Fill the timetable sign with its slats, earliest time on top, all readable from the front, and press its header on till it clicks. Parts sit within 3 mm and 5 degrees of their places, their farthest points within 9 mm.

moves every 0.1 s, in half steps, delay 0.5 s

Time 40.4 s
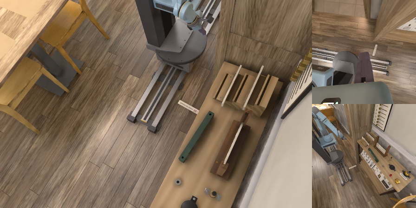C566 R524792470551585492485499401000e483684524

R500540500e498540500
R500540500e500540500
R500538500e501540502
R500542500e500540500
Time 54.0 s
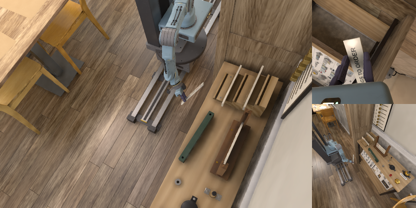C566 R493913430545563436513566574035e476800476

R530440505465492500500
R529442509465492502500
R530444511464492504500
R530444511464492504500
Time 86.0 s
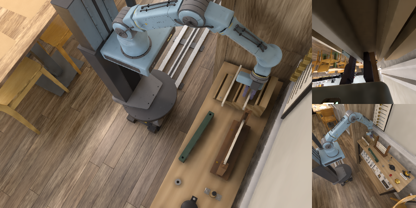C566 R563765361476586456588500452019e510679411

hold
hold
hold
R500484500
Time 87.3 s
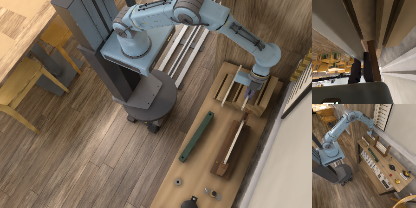C566 R559757357476587456588500452007e507675410

R447456420502502499500
R457456418502500499500
R467456412502500499500
R476456410502500499500
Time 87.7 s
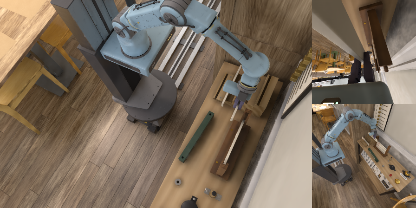C566 R545748343477588458588500452007e497668405

R483460416502500499500
R487466425
R490474444
R494484464500500500500
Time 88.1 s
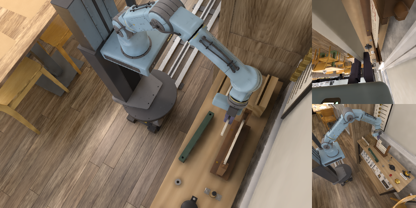C566 R534738325478589460588500452007e488666397

R498492483
hold
hold
hold
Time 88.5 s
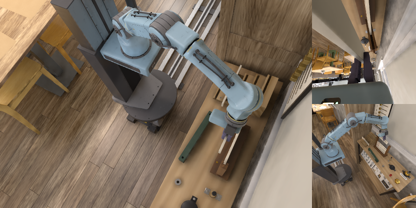C566 R531730307479590462588500452007e487673388

hold
hold
hold
hold
R514506493
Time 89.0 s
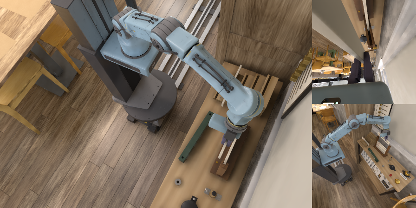C566 R530729304479590462588500452007e487677385

R526514487502500499500
R526526486
R520532486
R512532493
R505528497
R497520497
R496514493498500501500
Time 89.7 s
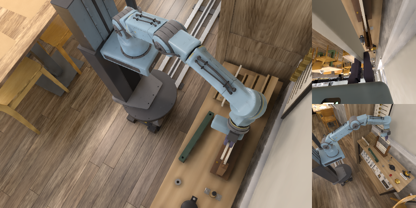C566 R533730303479590462588501452007e490682384

R497514495493500504500
R500516500486500507500
R500526500
R500538500498500501500e499504496
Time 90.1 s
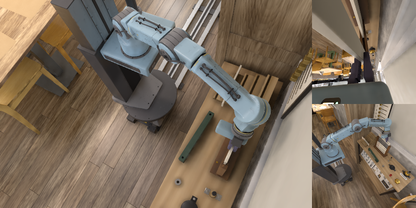C566 R536737301479590463588501452007e493687382

R500548502e498508491
R500552502e500512492
R502546500
R502534500
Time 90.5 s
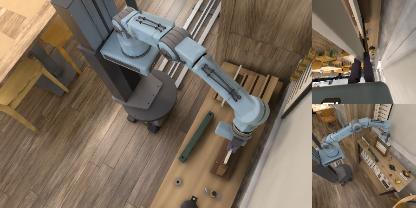C566 R536740300476587457588500452007e493687383

R500524502
R500518500500500500512
R502510499
R504504499
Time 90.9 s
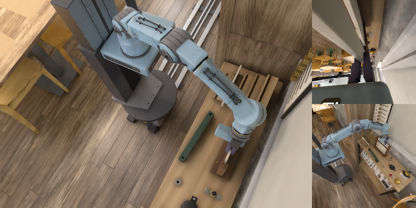C566 R535750301476587456588500452007e493688382

R504498499
hold
hold
hold
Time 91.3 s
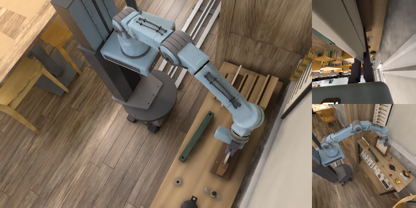C566 R536756301476587456588500452007e494690381

hold
hold
R500486500
R500468502
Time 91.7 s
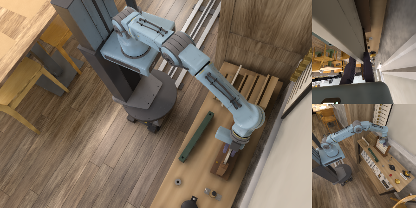C566 R536756300476587456588500452019e495691381

R497454512
R496446526
R493442548498500500500
R492444568
R495462585496500499500
R501488593497500497500e481432555
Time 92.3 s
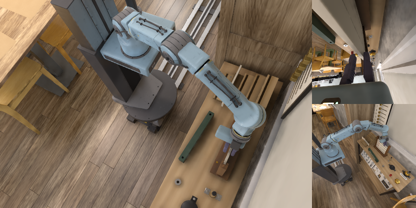C566 R536751301476587456588500452019e494690381

R509514594e491452547
R512532591498500500500e504468544
R516544590498500500500
R516546590499502498500
